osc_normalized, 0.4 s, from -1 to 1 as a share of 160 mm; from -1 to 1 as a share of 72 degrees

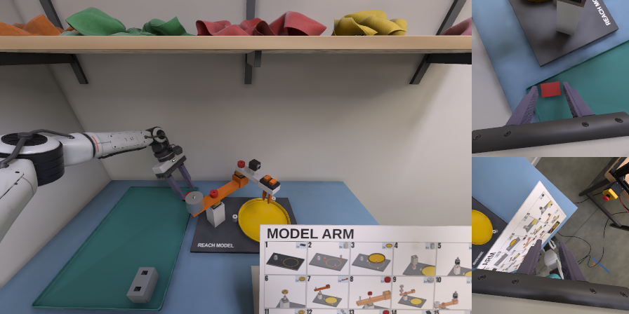R 334 -299 323, 0 0 -100, -65 -76 1, 40. L 552 385 47, 0 -34 -94, -100 -1 0, 58. Base. Camera 154 29 531, 80 27 -54, 32 -95 0

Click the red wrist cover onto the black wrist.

[0.000, 0.000, 0.000, 0.000, 0.000, 0.000, 0.37, -0.001, -0.001, -0.141, 0.000, 0.000, 0.000, 0.09, 0.000, 0.000, 0.000]
